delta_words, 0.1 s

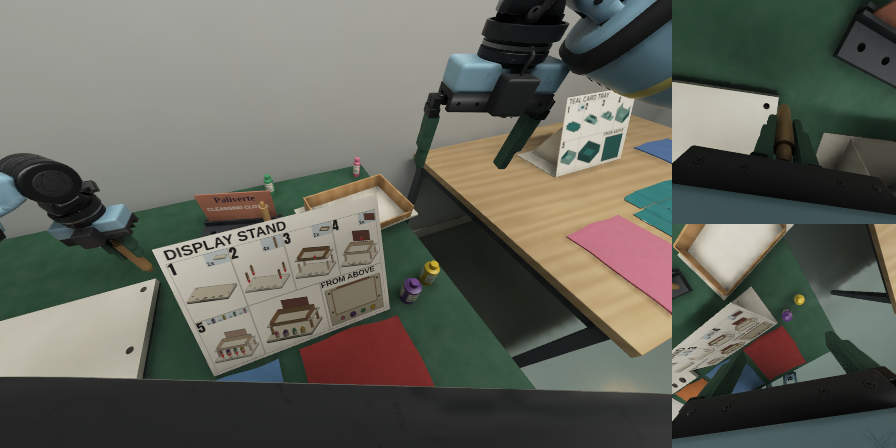R 185 180 293, 0 100 0, 100 0 -2, 110. L -473 426 297, 1 100 0, 96 -1 27, 21. Base. Camera 1373, 0 74 67, 100 0 0

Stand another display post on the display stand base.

R right 0 L left 20 down 1 near 23 ccw 2 close 21 B500500500
